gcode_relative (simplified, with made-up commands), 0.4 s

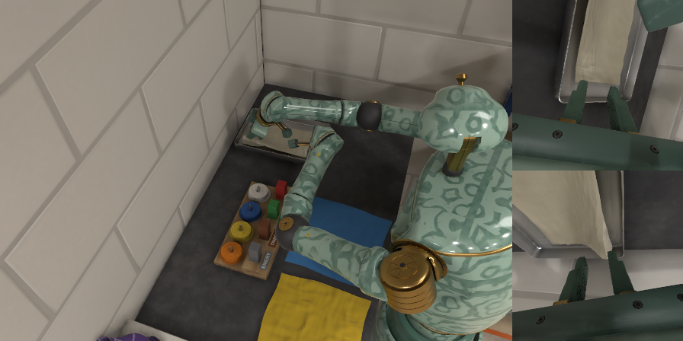R 750 -143 875, 53 -8 -84, -21 95 -23, 28. L 542 -184 876, 45 -49 -75, 17 -78 61, 28. Base. Camera 89 749 1987, 38 -52 -77, -84 -54 -5

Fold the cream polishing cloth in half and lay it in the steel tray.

T1 G91 G1 X-17.2 Y1.8 Z34.3 A2.3 B1.7 C-0.2 S38.2
T2 G91 G1 X-18.5 Y1.9 Z33.6 A4.0 B0.9 C0.1 S38.1
